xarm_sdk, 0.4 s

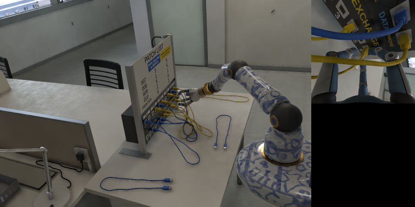R 663 -454 92, 88 -1 -47, 22 -87 44, 32, tips 0 -25 147, 20 12 147, -21 12 146. Base. Camera 70 1019 938, 41 -78 -47, -91 -40 -12
arm.set_servo_cartesian([662.7, -454.5, 91.9, 136.8, -49.9, 50.0])
arm.set_gripper_position(191)
arm.move_thumb(0.0, -24.7, 146.8)
arm.move_index(20.2, 11.7, 146.5)
arm.move_middle(-20.5, 12.0, 146.4)
base.move(0.0, 0.0, 0.0)

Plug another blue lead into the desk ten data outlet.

arm.set_servo_cartesian([628.9, -455.3, 120.9, 139.8, -48.3, 47.6])
arm.set_gripper_position(208)
arm.move_thumb(0.0, -25.9, 146.8)
arm.move_index(22.2, 12.7, 146.5)
arm.move_middle(-22.2, 12.8, 146.5)
base.move(-0.1, -0.1, 0.0)
